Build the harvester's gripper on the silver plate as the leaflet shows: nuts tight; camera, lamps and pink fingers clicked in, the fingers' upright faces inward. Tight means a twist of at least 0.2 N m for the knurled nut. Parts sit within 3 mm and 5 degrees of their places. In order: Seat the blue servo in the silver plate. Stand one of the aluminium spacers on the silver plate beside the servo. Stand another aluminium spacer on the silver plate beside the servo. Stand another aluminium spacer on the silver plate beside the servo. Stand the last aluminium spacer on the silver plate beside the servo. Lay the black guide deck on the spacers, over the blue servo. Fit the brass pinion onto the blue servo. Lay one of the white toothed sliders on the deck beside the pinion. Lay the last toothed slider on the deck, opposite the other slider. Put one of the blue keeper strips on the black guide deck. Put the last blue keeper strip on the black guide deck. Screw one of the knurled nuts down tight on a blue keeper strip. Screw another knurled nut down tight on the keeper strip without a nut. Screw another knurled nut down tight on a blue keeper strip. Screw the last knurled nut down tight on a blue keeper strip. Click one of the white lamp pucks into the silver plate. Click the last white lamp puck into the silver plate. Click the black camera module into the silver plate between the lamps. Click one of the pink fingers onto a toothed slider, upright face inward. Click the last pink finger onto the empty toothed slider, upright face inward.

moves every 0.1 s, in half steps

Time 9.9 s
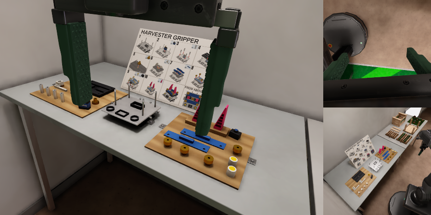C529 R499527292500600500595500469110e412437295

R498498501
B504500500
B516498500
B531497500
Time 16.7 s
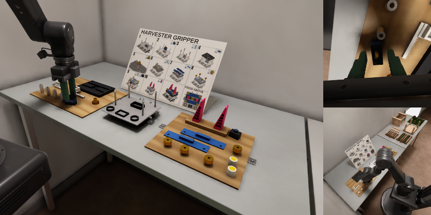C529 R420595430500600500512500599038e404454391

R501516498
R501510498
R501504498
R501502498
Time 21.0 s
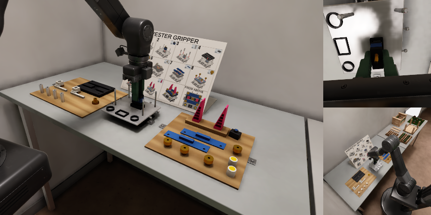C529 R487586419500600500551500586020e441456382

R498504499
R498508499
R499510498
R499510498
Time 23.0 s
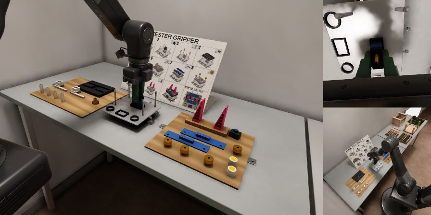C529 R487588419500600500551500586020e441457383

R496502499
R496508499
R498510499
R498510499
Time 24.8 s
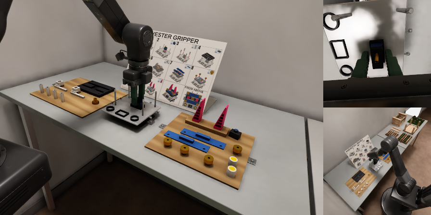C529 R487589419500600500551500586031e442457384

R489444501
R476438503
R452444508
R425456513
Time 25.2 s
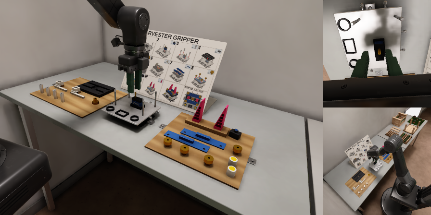C529 R481577420501600500551500586031e434451378

R407474516
R397488517
R394500518
R396506519
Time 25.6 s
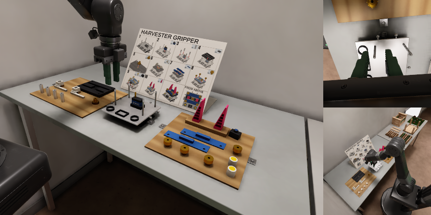C529 R460574424501600500551500586031e422446375

R399514517
R399518517
R399522517
R399524517
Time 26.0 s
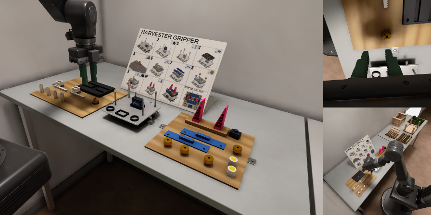C529 R439578428501600500551500586031e412446378

R401528516
R405530517
R416532514
R429532512
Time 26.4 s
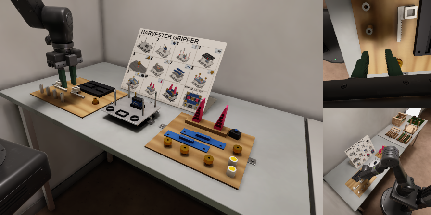C529 R418584432501600500551500586031e402449383

R450530508
R467526505
R485514502
R496504499
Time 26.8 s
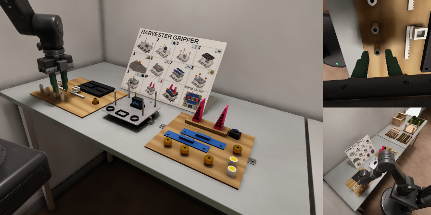C529 R410590434501600500551500586031e398452388

hold
hold
R501498498
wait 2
R503498497
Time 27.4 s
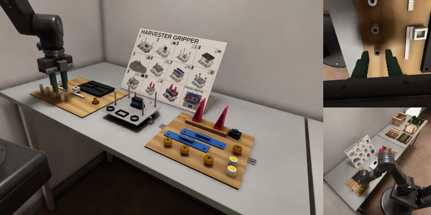C529 R410590434500600500551500586031e398452388

hold
hold
hold
R501512498
R501524498
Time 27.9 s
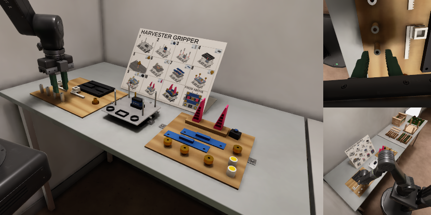C529 R411590433500600500551500586031e398452388

R500532500
R500530500
R501520498
R501508498
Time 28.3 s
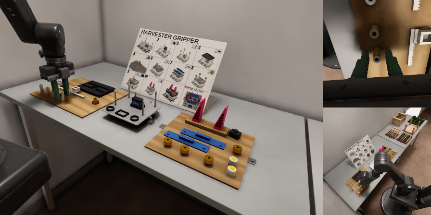C529 R411597434500600500551500586031e398456394

hold
hold
R501498498502500501470
hold
hold
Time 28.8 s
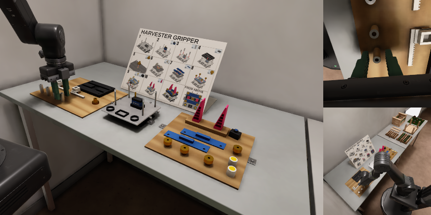C529 R411597434500600500551500586031e398456394

hold
hold
hold
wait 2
R501482496
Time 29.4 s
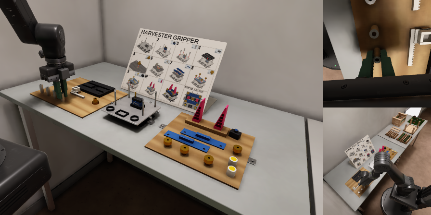C529 R411597434500600500551500586013e398456394

R505462497
R523448494
R547446491
R571448488
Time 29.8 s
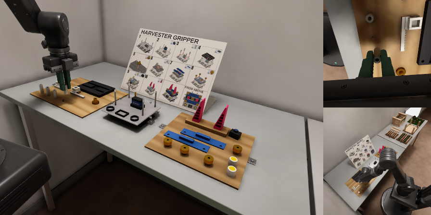C529 R418586433500600501551500586013e401450386

R588452487
R596456485
R598462486
R598466486
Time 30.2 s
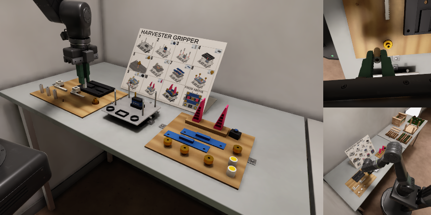C529 R438577430499600501551500586013e411446379

R600470487
R600470487
R601472485
R601476483
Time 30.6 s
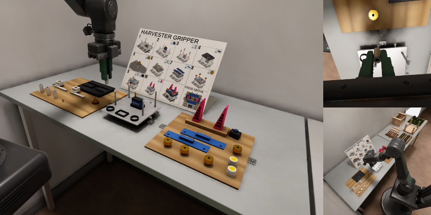C529 R460571427500600501551500586013e421446375

R601480485
R603482485
R603484485
R601490485
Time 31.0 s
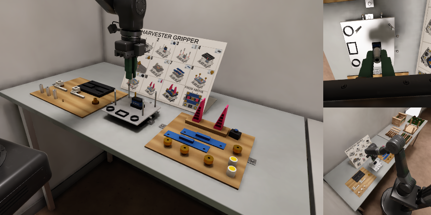C529 R482568424500600500551500586013e431448375

R598494486
R588502487
R572508489
R551516490
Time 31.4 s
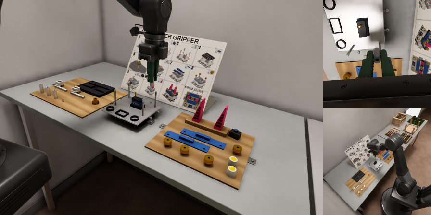C529 R500569422500600500551500586013e441453376

R531522495
R513514498
R502504499
hold
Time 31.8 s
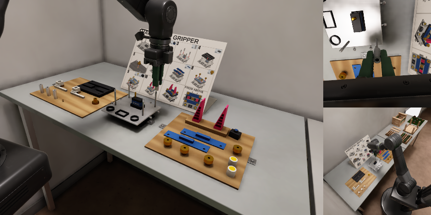C529 R503572421500600500551500586013e445455378

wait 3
R496498499
R494498500
hold
hold
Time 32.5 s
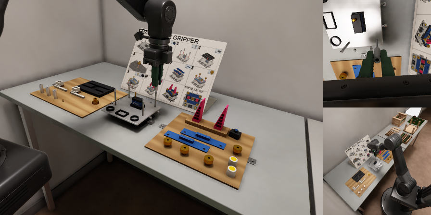C529 R503572421500600500551500586013e445455378

hold
hold
R499502498
R499504498
R498508499
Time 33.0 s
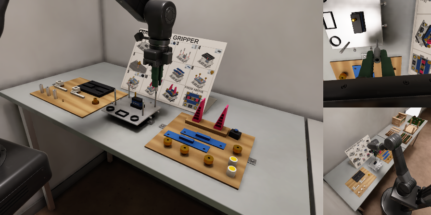C529 R503573421500600500551500586013e445455378

R498510499
R498510499
R499510498
R499510498
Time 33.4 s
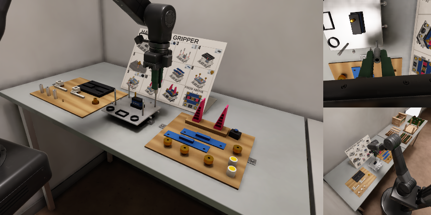C529 R503575421500600500551500586013e446456379

R498510499
R498510499
R496510499
R497508497
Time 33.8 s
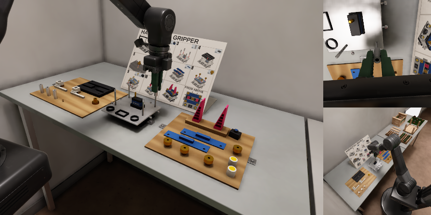C529 R503578421500600500551500586013e447457380

R499508498
R498510499
R498512499
R498510499
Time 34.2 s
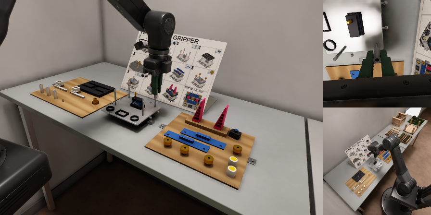C529 R503580421500600500551500586013e448458381

R499510498
R499510498
R496510499
R496508499
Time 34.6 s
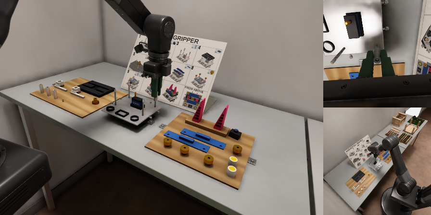C529 R503583421500600500551500586013e448460382

R498508499
R498510499
R498510499
R499510498
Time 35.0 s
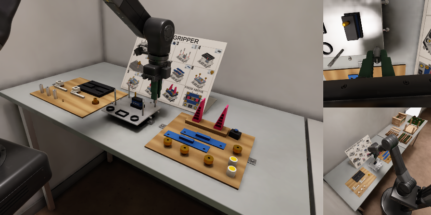C529 R503585421500600500551500586013e449461383

R499510498
R498510499
R498510499
R498510499
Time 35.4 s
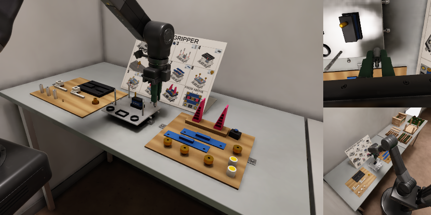C529 R503588421500600500551500586013e450462384

R499510498
R499508498
R498504499
R498500499500500500511
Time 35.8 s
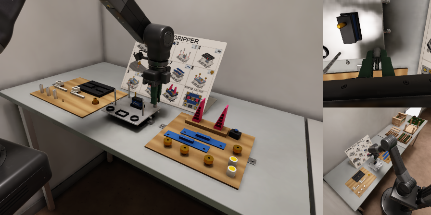C529 R503589421500600500551500586013e451463385

hold
hold
hold
hold
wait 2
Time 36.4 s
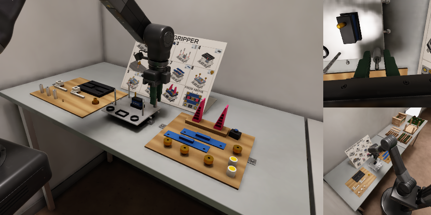C529 R503589421500600500551500586024e451463385

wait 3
R498480499
R496458499500500500506
R494442498
R485440502
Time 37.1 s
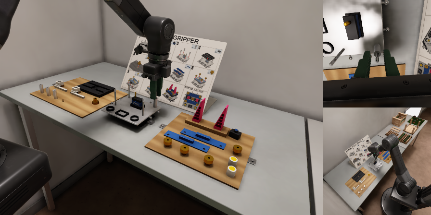C529 R503582421500600500551500586024e448459382

R456454506
R426472511
R405484517
R394492518
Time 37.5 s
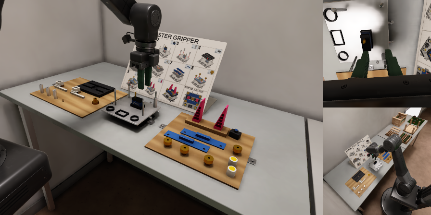C529 R489575424500600500551500586030e438453379

R390498517
R390500517
R390502517
R390506517
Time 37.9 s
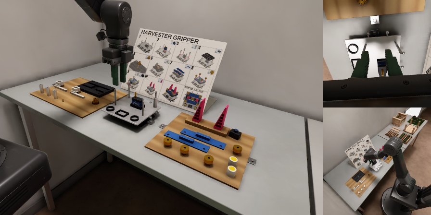C529 R466575428500600500551500586030e426449379

R390508517
R392510517
R392510517
R392512517
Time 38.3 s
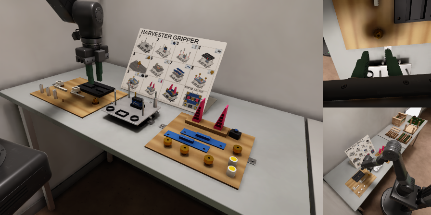C529 R442578432500600500551500586030e414448380

R393514516
R394516518
R395520516
R399524517
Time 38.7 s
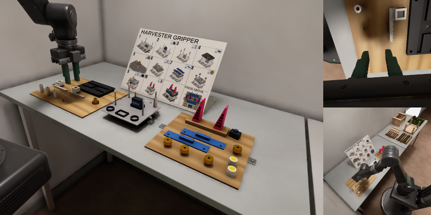C529 R419581436500600500551500586030e403449383

R410526514
R423526512
R445526508
R465526504
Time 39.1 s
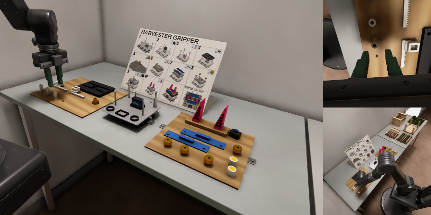C529 R403587439500600500551500586030e394452388

R485516502
R496504499500500500500
hold
hold
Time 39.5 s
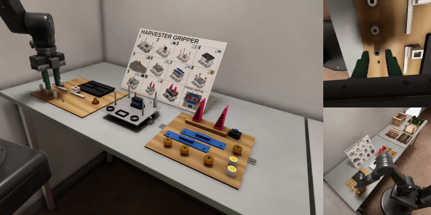C529 R401590439500600500551500586030e393453390

R501500498
hold
R501506498
R503518497
R503528497
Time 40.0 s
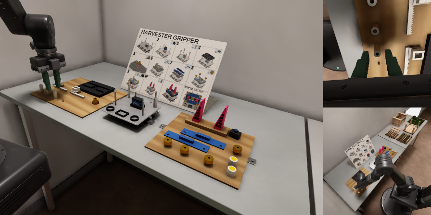C529 R401592439500600500551500586030e392454391

R501530498
R501524498
R501514498
R501504498
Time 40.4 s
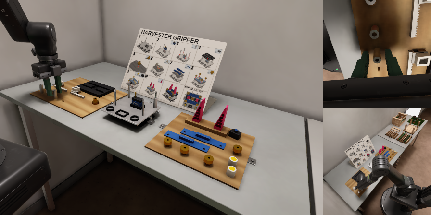C529 R401597439500600500551500586030e392457395

hold
R501498498500500500470
hold
hold
hold
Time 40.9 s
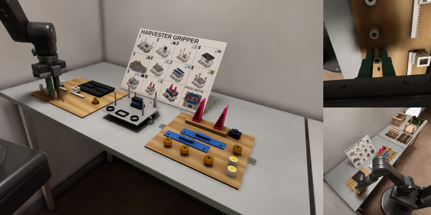C529 R401597440500600500551500586013e392458395

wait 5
R501500496
R504500495
hold
hold
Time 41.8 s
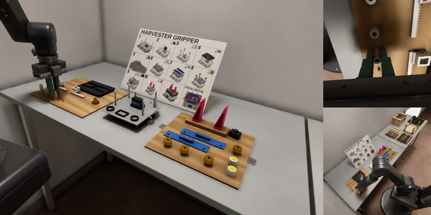C529 R401597439500600500551500586013e392457395

R503480497500500500500
R507460496
R527448487
R548446479
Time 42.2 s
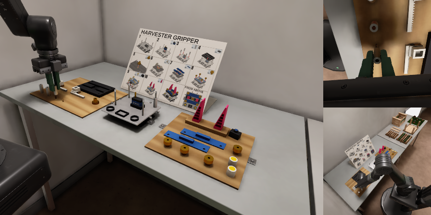C529 R403590438500600500551500586013e394453390

R571450472
R588454466
R595460462
R595464462
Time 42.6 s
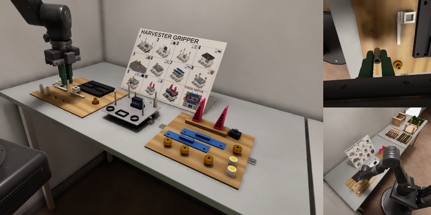C529 R421581432499600500551500586013e404447380

R597470463
R600472461
R600474459
R598476459
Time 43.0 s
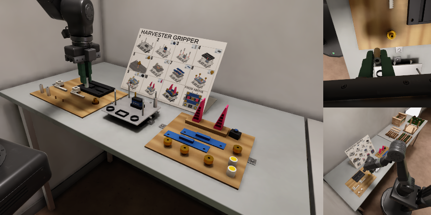C529 R442574424499600500551500586013e414444373

R600480461
R600480461
R601482462
R602486460
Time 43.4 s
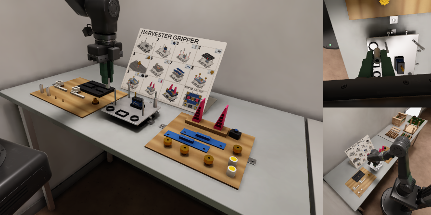C529 R463570415499600500551500586013e422443368

R601490462
R598492461
R588498466
R574504470
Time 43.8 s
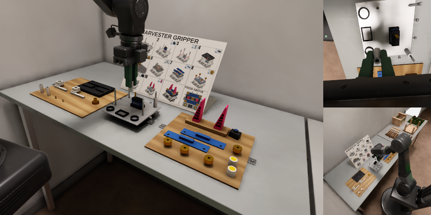C529 R484569407500600500551500586013e432445367

R554512479
R536518486
R517512493
hold
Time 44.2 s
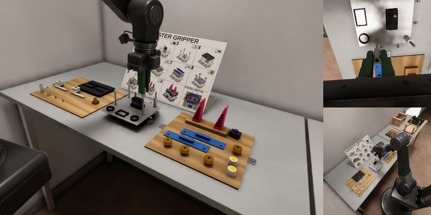C529 R493572404500600500551500586013e438448368

hold
hold
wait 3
R496498501
hold
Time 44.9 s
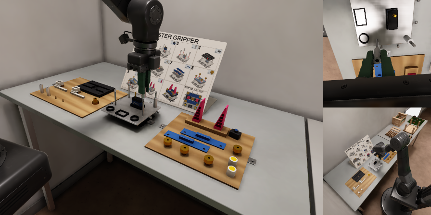C529 R493572404500600500551500586013e438447368

hold
hold
R499500498
R499502498
R498504499
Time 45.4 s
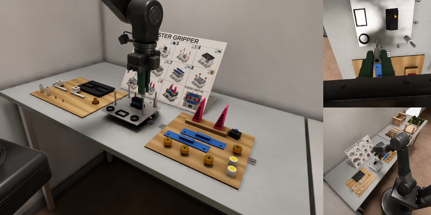C529 R493572404500600500551500586013e438448368

R498508499
R498510499
R498510499
R498510499
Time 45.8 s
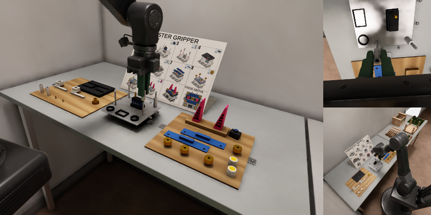C529 R493575404500600500551500586013e439448369

R497510497
R497510497
R498510499
R498512499
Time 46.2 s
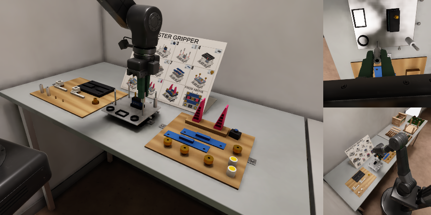C529 R493576404500600500551500586013e440449370

R498516499
R498520499
R498512499
R497508497
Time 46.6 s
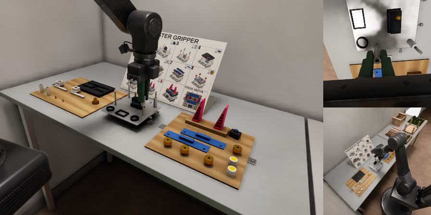C529 R493580404500600500551500586013e442451372

R498508499
R498510499
R498510499
R497510497
